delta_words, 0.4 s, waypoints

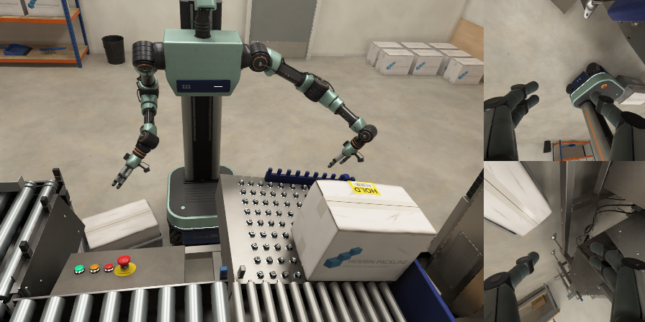R -492 1043 1126, -54 67 -51, 17 -50 -85, 79, tips 0 -48 146, 12 48 147, -12 48 147. L 545 1020 1321, -38 91 18, -72 -16 -68, 79, tips 0 49 145, 12 -47 147, -12 -47 147. Camera 1613, 4 62 79, 100 -7 0

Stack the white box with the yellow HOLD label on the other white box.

R right 40 up 17 near 31 tipnear 9 cw 13 tipright 20 open 1t500500500i500500500m500500500 L right 13 up 54 near 46 tipnear 5 cw 4 tipleft 2 open 1t500500500i500500500m500500500
